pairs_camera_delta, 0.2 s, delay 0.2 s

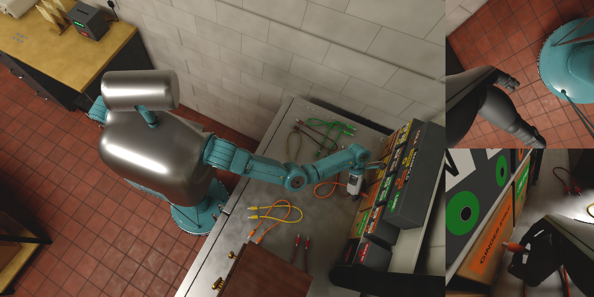R 605 194 1166, 60 42 68, -53 84 -4, 3, tips 18 36 105, 18 62 107, 6 46 62. L -373 101 1739, -22 91 34, -14 32 -94, 96, tips 15 12 123, 21 -106 124, 4 -106 125. Base. Camera 2282, -5 -39 -92

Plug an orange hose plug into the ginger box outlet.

R: position x=+2 y=+2 z=+0 rotation rx=+0.0 ry=+0.1 rz=+0.0 grip=-3 thumb thumb_x=+2 thumb_y=+8 thumb_z=-3 index index_x=+1 index_y=-8 index_z=-4 middle middle_x=+0 middle_y=+0 middle_z=+0 | L: position x=+0 y=+0 z=+0 middle middle_x=+0 middle_y=+0 middle_z=+0 | base forward=+0 left=+0 turn_left=+0.0
